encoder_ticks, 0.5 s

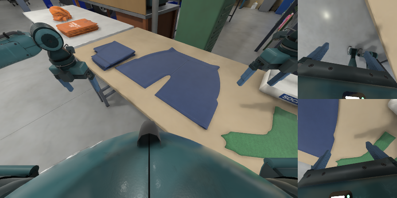R joints 101 78 -88 104 -84 102 -153, 402 -413 146, 0 0 -100, 0 -100 0, 110. L joints 89 63 -84 111 91 -94 47, 425 288 87, 0 0 -100, -1 -100 0, 110. Torso joints 296. Base. Head 0 52. Camera 105 0 417, 62 0 -78, 0 -100 0
3201,2934,1051,3234,1089,3213,307,110,3061,2765,1089,3306,3088,973,2584,110,296,0,0,2048,2049,2635

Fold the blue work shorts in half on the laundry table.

3201,2935,1051,3235,1089,3213,307,110,3062,2766,1089,3307,3088,973,2584,110,296,-4,-18,2066,2049,2635
